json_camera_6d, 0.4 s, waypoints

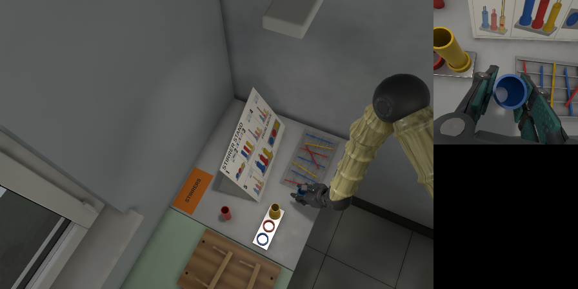R 337 198 1389, -33 7 94, 63 -73 27, 34. Base. Camera 1467, -13 -45 -88
{"arm": {"position": [0.337, 0.198, 1.389], "rotation": [-0.703, -0.683, -0.198, 0.631, -0.727, 0.271], "gripper": 0.034}, "base": [0.000, 0.000, 0.000]}

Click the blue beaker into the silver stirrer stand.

{"arm": {"position": [0.319, 0.210, 1.369], "rotation": [-0.716, -0.668, -0.205, 0.610, -0.740, 0.282], "gripper": 0.025}, "base": [0.000, 0.000, 0.000]}
